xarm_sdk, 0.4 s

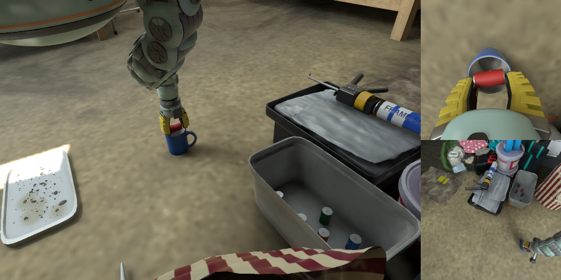R 78 256 111, 0 1 -100, 70 72 1, 47. Camera 445 -448 658, -25 74 -62, 96 26 -8
arm.set_servo_cartesian([78.4, 255.7, 111.2, 179.6, -0.5, 135.7])
arm.set_gripper_position(456)

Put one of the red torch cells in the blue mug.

arm.set_servo_cartesian([78.7, 254.9, 111.5, 179.6, -0.6, 135.7])
arm.set_gripper_position(582)
